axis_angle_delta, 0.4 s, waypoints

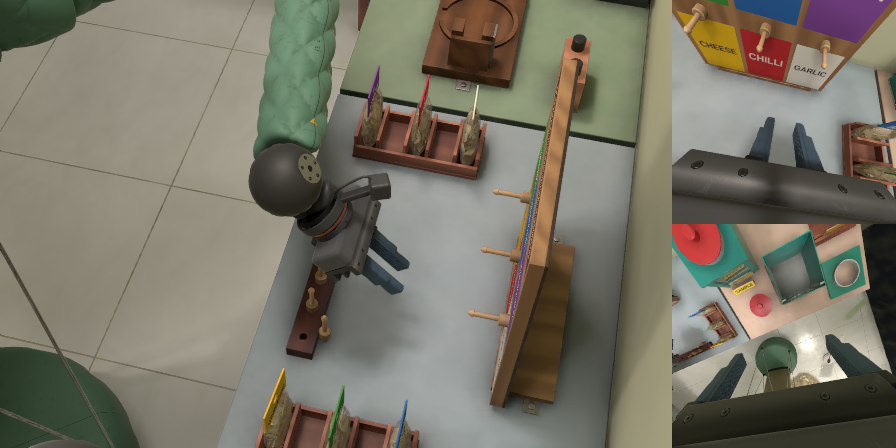R 694 -258 1227, 0 0 -100, 0 -100 0, 110. L 673 301 876, 67 12 -74, 19 -98 0, 27. Base. Camera 901 -350 1950, -25 52 -81, 90 43 -1

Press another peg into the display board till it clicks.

right position: 0.0 0.0 0.0
left position: -7.0 1.6 -1.8; rotation: -0.18 0.98 0.00 26.8
base: 0.0 0.0 0.0
